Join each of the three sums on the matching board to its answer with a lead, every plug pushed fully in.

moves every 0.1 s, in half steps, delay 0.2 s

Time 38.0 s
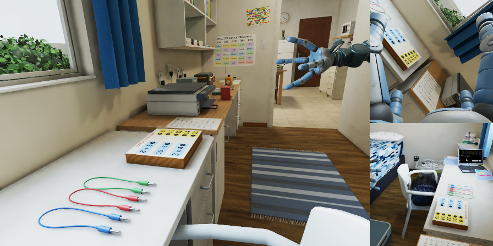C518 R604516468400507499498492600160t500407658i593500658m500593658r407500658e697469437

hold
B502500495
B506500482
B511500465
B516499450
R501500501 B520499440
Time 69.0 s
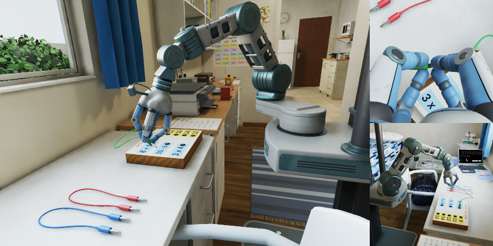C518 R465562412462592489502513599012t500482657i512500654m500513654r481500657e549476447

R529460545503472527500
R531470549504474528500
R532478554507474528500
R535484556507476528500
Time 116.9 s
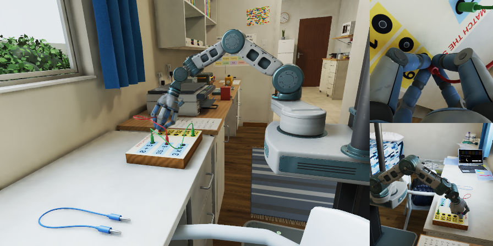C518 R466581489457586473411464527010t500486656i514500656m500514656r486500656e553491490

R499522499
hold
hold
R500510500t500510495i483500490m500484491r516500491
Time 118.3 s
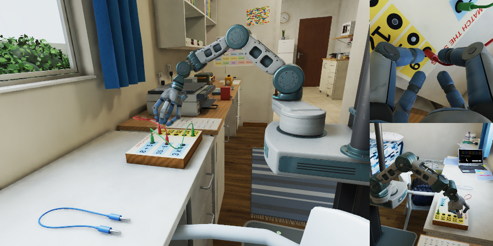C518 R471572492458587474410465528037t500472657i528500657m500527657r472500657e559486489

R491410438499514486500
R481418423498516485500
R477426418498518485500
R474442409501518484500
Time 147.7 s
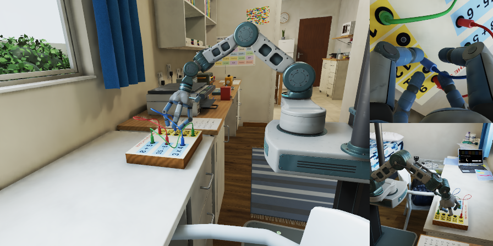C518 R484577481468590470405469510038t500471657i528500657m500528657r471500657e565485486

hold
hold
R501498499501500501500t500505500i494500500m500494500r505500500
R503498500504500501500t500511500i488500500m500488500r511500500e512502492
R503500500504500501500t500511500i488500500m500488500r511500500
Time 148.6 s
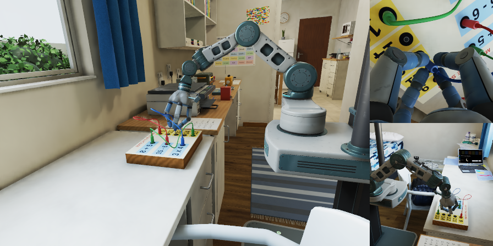C518 R484577481470592475405471508015t500483657i517500658m500517658r482500657e565485483

R501502501499500501500t500511494i482500490m500481489r517500490
R505502507489500509500t500515491i476500485m500476484r523500485
R508504510481500515500t500512493i481500488m500480488r519500488
R506508508485500511500t500509495i485500491m500484491r514500492
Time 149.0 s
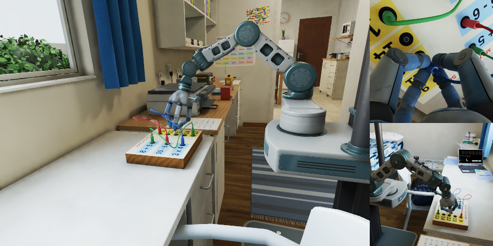C518 R484577481469592475405471508011t500485656i515500657m500515657r485500657e565485483

R502512504t500510495i484500491m500483490r516500491
R500518500t500509496i485500492m500484491r515500492
R500524500t500511495i482500490m500482490r517500490
R499526499t500512494i480500489m500479488r519500489
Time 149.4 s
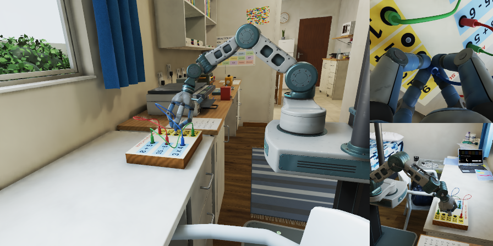C518 R485579483463587466407465511010t500486656i514500656m500514657r485500656e567487487

R500526500t500514493i478500487m500477486r521500487
R500528500
R500528500i477500486r521500487
R500518500500500500500
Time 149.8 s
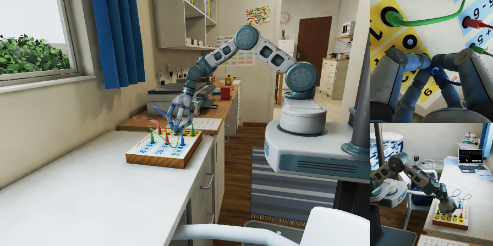C518 R485582483463587466407465511009t500486656i514500656m500514657r486500656e566489488

hold
hold
hold
R500510500t500510495i483500491m500483491r515500492
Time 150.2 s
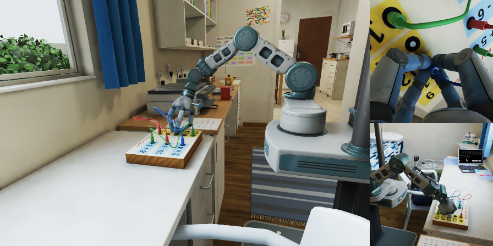C518 R485583482463586466407464511009t500486656i514500656m500514657r486500656e566489488

R500508500t500503499i495500498m500495498r505500498
R500506500t500499500i501500500m500501500r499500500
R500504500t500497500i503500500m500503500r497500500
R503496503t500494500i506500500m500506500r495500500
R507482507t500487501i513500500m500513500r487500501
R518460516i511500500m500511500
R525444523i507500500m500507500r492500501
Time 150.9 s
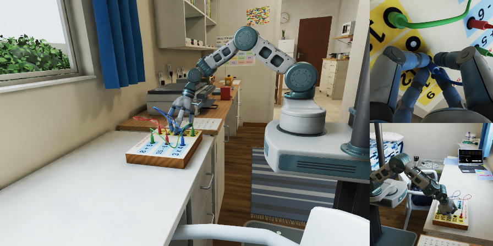C518 R486583483463587466407465511020t500481656i520500657m500520657r482500656e566489488

R531430528i502500500m500502500
R534422531t500494500i506500500m500506500r493500500
R539422535t500489500i511500500m500511500r489500500
R543426539r490500500e541480508
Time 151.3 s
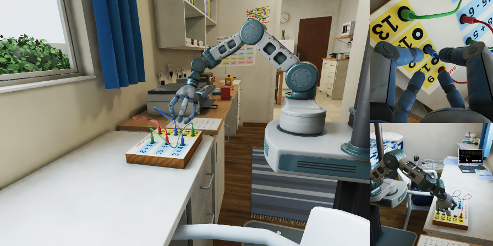C518 R492568489463587467407464511041t500470657i530500657m500529657r470500657e575481488

R546430542e539484511
R549434544e533484514
R544440540e529486513
R539448535e522494514
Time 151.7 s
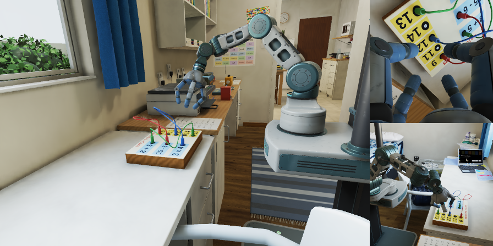C518 R501554497463587467407464511059t500461657i539500657m500539657r461500657e582478489

R528462525e513494512
R518478516
R507492507
hold
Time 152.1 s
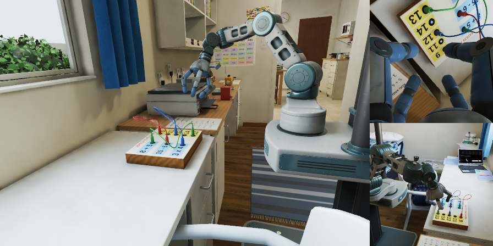C518 R508544504463587467407464511060t500460657i539500657m500539657r461500657e587475492

hold
hold
hold
hold
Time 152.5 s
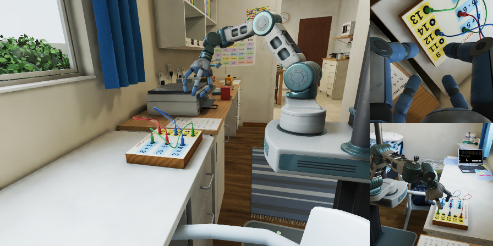C518 R509543504463587466407465511060t500460657i539500657m500539657r461500657e588475492

hold
hold
hold
hold
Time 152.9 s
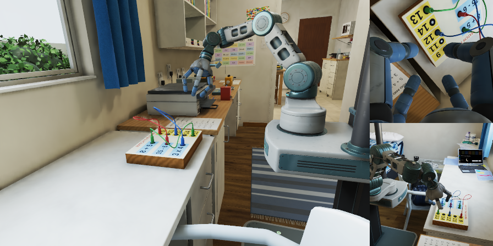C518 R509543504463587466407465511060t500460657i539500657m500539657r461500657e588475492

hold
hold
hold
hold
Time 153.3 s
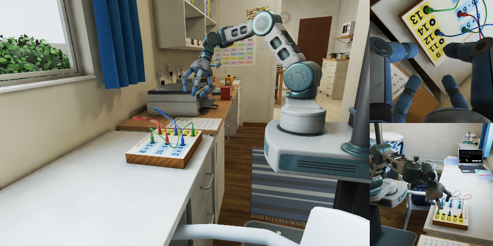C518 R509543504463587466407465511060t500460657i539500657m500539657r461500657e588475492

done
